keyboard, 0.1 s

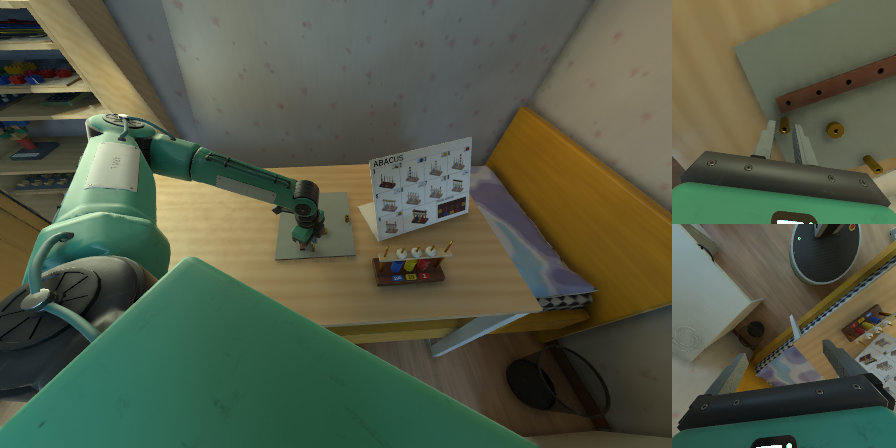R 518 194 22, 0 100 0, -89 0 45, 110. L -81 611 410, -1 100 0, 45 0 89, 26. Base. Head 27 51. Camera 658, 0 78 63, 100 0 0

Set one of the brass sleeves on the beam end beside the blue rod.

L> f4
